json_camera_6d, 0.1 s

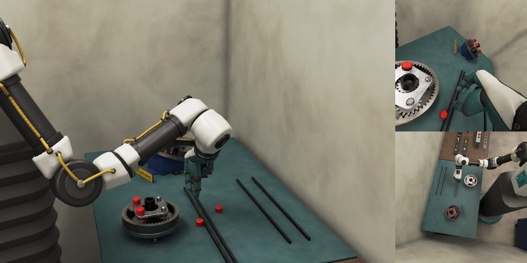R -8 146 1270, -1 94 35, -23 -34 91, 24, tips 15 27 125, 24 66 125, 7 67 125, -10 40 66, -22 40 59. Base. Camera 1491, -1 -94 -33
{"arm": {"position": [-0.008, 0.146, 1.270], "rotation": [-0.972, 0.074, -0.222, -0.234, -0.343, 0.910], "gripper": 0.024, "thumb": [0.015, 0.027, 0.125], "index": [0.024, 0.066, 0.125], "middle": [0.007, 0.067, 0.125], "ring": [-0.010, 0.040, 0.066], "little": [-0.022, 0.040, 0.059]}, "base": [0.000, 0.000, 0.000]}

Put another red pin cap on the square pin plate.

{"arm": {"position": [0.033, 0.154, 1.295], "rotation": [-0.983, 0.072, -0.169, -0.184, -0.351, 0.918], "gripper": 0.024, "thumb": [0.015, 0.027, 0.125], "index": [0.024, 0.066, 0.125], "middle": [0.007, 0.067, 0.125], "ring": [-0.010, 0.040, 0.065], "little": [-0.021, 0.040, 0.059]}, "base": [0.000, 0.000, 0.000]}
